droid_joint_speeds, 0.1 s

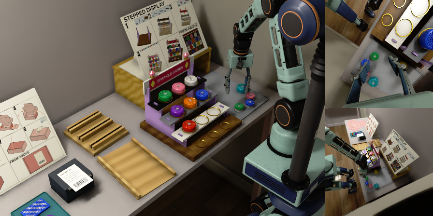R joints 21 24 -11 114 7 43 5, 411 -215 122, 0 0 -100, 64 77 0, 68. Torso joints 346. Base. Camera -464 1112 1206, 56 -56 -61, -71 -70 -1

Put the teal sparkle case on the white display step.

[0.16, 0.38, -0.17, -0.60, 0.19, 0.23, 0.35, 0.51, 0.000, 0.000, 0.000, 0.00]
